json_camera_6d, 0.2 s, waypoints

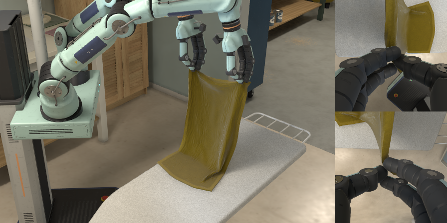R 264 -120 1622, 28 87 41, 65 -49 59, 0, tips 0 -17 173, 15 -3 176, -15 -8 173. L 105 -174 1754, 21 93 31, -66 37 -65, 0, tips 0 16 174, 15 6 174, -15 -1 177. Camera 1950, 0 -87 -49
{"right": {"position": [0.264, -0.120, 1.622], "rotation": [-0.712, -0.103, 0.695, 0.646, -0.485, 0.590], "gripper": 0.000, "thumb": [0.000, -0.017, 0.173], "index": [0.015, -0.003, 0.176], "middle": [-0.015, -0.008, 0.173]}, "left": {"position": [0.105, -0.174, 1.754], "rotation": [0.717, 0.066, -0.694, -0.664, 0.370, -0.650], "gripper": 0.000, "thumb": [0.000, 0.016, 0.174], "index": [0.015, 0.006, 0.174], "middle": [-0.015, -0.001, 0.177]}}

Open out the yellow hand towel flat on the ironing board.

{"right": {"position": [0.287, -0.103, 1.660], "rotation": [-0.717, -0.103, 0.690, 0.639, -0.495, 0.589], "gripper": 0.000, "thumb": [0.000, 0.001, 0.164], "index": [0.015, -0.019, 0.165], "middle": [-0.015, -0.018, 0.166]}, "left": {"position": [0.126, -0.157, 1.791], "rotation": [0.732, 0.118, -0.671, -0.657, 0.379, -0.651], "gripper": 0.000, "thumb": [0.000, 0.009, 0.171], "index": [0.015, 0.008, 0.173], "middle": [-0.015, 0.007, 0.173]}}
